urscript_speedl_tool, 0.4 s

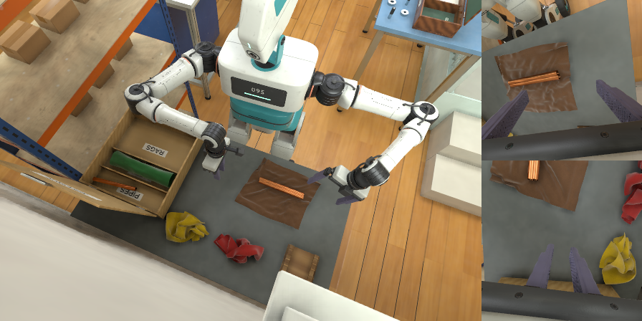R -103 1020 403, -2 100 -8, -38 -9 -92, 30. L 300 1038 331, -33 94 9, 80 33 -50, 128. Base. Camera 1983, -2 91 41, 100 2 0

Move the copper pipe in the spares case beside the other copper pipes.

speedl(in_tool([0.000, 0.000, 0.000, 0.00, 0.00, 0.00]), a=5) # right
rq_move(195) # right
speedl(in_tool([0.000, 0.000, 0.000, 0.00, 0.00, 0.00]), a=5) # left
rq_move(0) # left
set_base([0.007, 0.000, 0.288])
